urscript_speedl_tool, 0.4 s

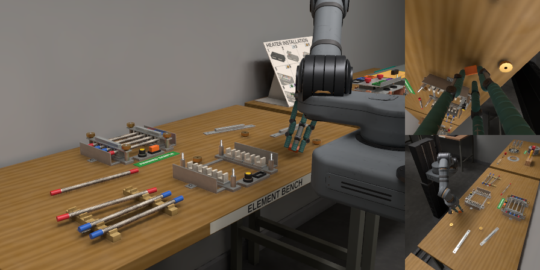R 271 452 1373, -32 93 -20, 89 36 27, 35. Base. Camera 487, 0 29 96, 100 1 0

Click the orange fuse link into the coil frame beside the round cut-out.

speedl(in_tool([-0.009, 0.006, 0.007, -0.78, 0.09, -0.91]), a=5)
rq_move(201)
set_base([0.000, 0.000, 0.000])
